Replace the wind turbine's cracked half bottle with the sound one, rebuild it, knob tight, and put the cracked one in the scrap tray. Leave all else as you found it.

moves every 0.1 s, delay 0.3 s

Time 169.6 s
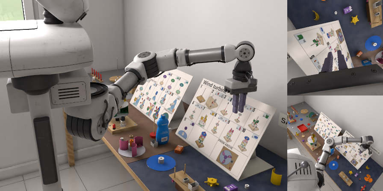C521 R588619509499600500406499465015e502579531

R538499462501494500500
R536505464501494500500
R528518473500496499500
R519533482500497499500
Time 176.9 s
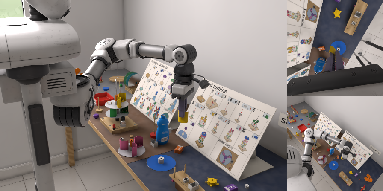C521 R530621510500600500455500410004e460572561

B480545542
B480545543
B479545542
B480544541
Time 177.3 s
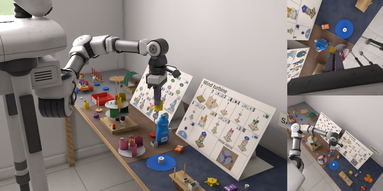C521 R508621539500600500466500406004e433572581

B481542539
R500500500501500500500 B482539537
B483537535
B485534532
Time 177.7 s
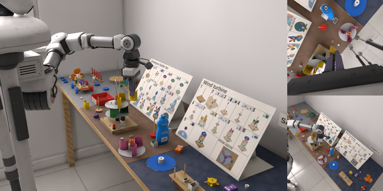C521 R481621566500600500478500403004e401572598

B487531529
B489526525
B491522521
R501500499 B493517516
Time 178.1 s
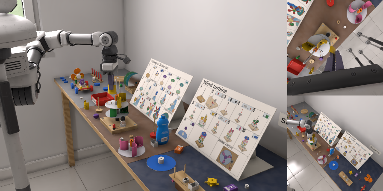C521 R457621585500600500487500401004e373572610

B495512511
B497507506
hold
hold
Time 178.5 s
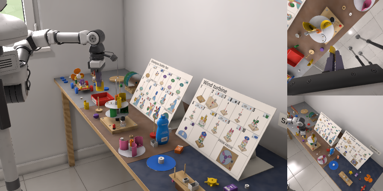C521 R442621595500600500493500400004e355572616

hold
hold
hold
R505501503
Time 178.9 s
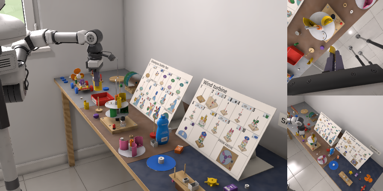C521 R441621596500600500493500400004e352572617

R512503508500499500500
R522506514500498499500
R528510517500497499500
R526517516
R519523512500498500500
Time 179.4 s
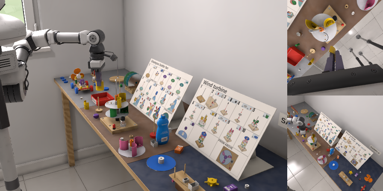C521 R444622598500600500494500400004e354572617

R510525506
R504524502
R500521500
R499517500
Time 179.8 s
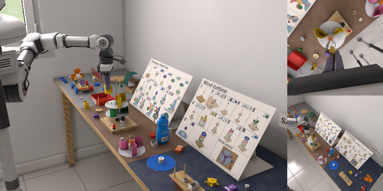C521 R453629604500600500498500400004e363575619

R499510499
hold
hold
hold
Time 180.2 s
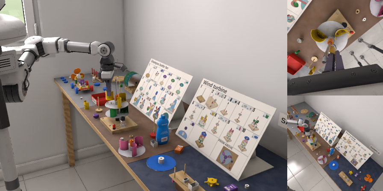C521 R454637604500600500498500400004e364579620

R500502501500503500500
R500505501500505500500
R500508500500505500500
R500508500
R500508500
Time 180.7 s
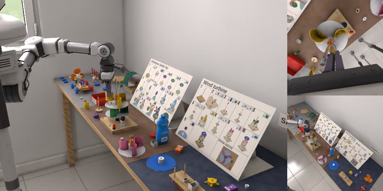C521 R454638604501600500495500400004e363580620

R500508500
R499507500
R499504500
hold
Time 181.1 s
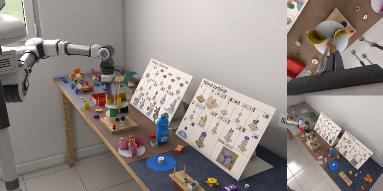C521 R454641604501600500492500400004e364581621

hold
R500501500500501501511
hold
hold
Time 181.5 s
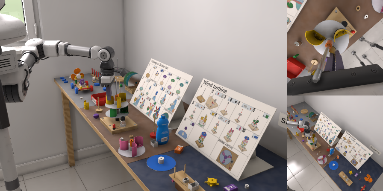C521 R454643604501600500492500400004e363582621

hold
hold
hold
hold
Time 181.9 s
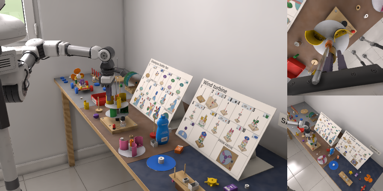C521 R454643604500600500491500400015e364582621

hold
R500493500
R500484500
R500474500
R500468499500499500503
R503462493
R507460484500498500511
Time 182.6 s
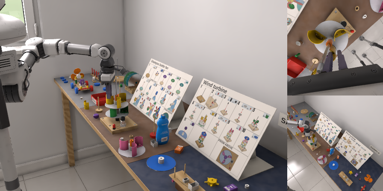C521 R454639604500600500491500400015e364581621

R513468471500497500500
R518481461499496500518e527488494
R520495455499496501500e535506499
R521505453500496500508e539510498
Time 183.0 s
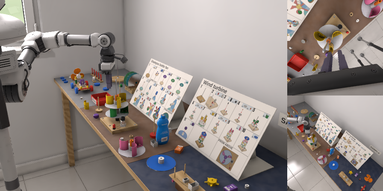C521 R455623600500600500494500400025e365573618

R522513452500496500500
R521517453500495500508
R520519454499495500500
R519521455499496500508
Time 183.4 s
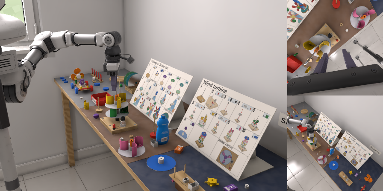C521 R464622581500600500499500400044e378573617

R519523455499496500500
R520525456500496500507
R519527457500496500500
R518529459500496499507
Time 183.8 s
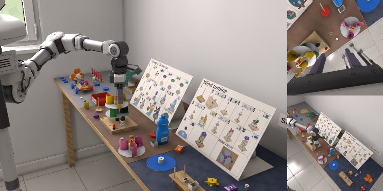C521 R472630562500600500506500400060e394573613

R516533461499497499500
R515536465500497500503
R512539471500497500500
R510538479
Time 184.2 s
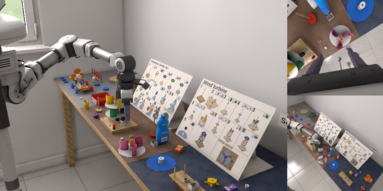C521 R480641545500600500512500401074e410576606

R505531488
R502521495
R500511498
hold
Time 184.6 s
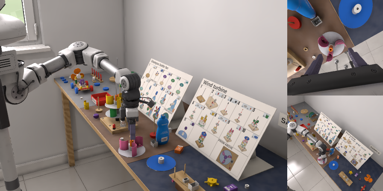C521 R485657534500600500515500401077e422582599

R500500500
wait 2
R500504500500499500500
R500509500
R500517500
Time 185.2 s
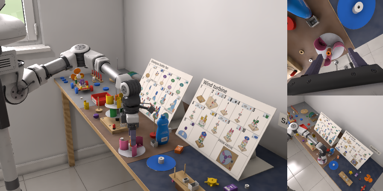C521 R485661533500600500515500401077e423585599

R500522500
R500522499
R500519500
R500514500
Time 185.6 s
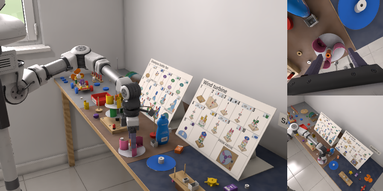C521 R485666533500600500516500401077e424587599

R500510500
R500506500
R500503500
hold
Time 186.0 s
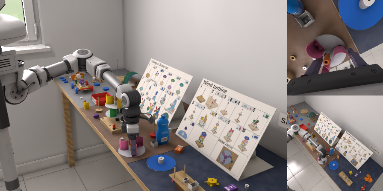C521 R485673533500600500516500401077e425591598

hold
R500500500500500500489
hold
hold
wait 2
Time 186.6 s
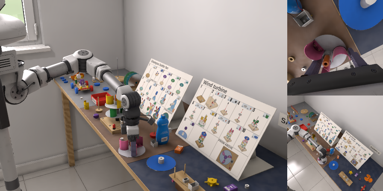C521 R485674533500600500516500401077e425592598

hold
hold
hold
R500496500
R500490500
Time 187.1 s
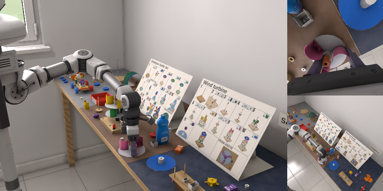C521 R485674533500600500516500401068e425592598

R500482500
R500476500
R500472501
R501470502
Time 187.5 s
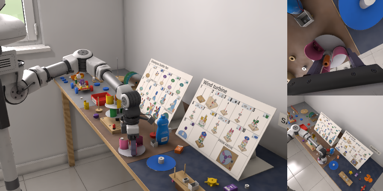C521 R485673533500600500516500401068e425591598

R499469508500497500500
R496468514499495500500
R495468520499493500500
R494469522500493501500
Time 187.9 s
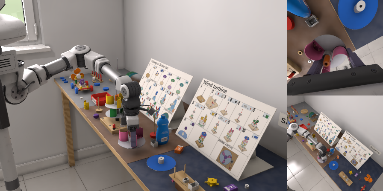C521 R485662534500600500516500401068e423585599

R494471523500492501500
R494472524500492500500
R494473526500492500500e478490511
R494474526500492500500e479492510
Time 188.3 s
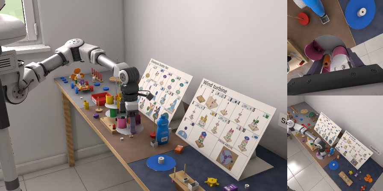C521 R483649541500600499524499403068e416579602

R494474526500491500500e481502512
R493475527500491500500e482505512
R493475528500491500500e481500510
R494475527500491500500
